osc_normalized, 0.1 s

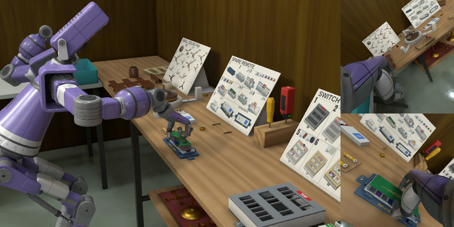R 505 -400 33, 0 -6 -100, 100 -1 0, 21, tips 17 22 106, 17 71 108, 7 44 68, -10 42 61. L 199 440 202, 0 0 -100, -100 9 0, 8, tips 18 -30 106, 18 -64 108, 6 -43 74, -10 -41 66. Base. Camera -70 -1825 696, 33 88 -34, 93 -36 -3

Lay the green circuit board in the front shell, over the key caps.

[0.002, 0.002, -0.017, -0.006, -0.004, -0.001, 0.88, 0.000, 0.000, 0.000, 0.000, 0.000, 0.000, 0.000, 0.000, 0.000, 0.000, 0.000, 0.000, 0.000, 0.000, 0.000, 0.000, 0.000, 0.000, 0.83, 0.000, 0.000, 0.000, 0.000, 0.000, 0.000, 0.000, 0.000, 0.000, 0.000, 0.000, 0.000, 0.000, 0.000, 0.000]
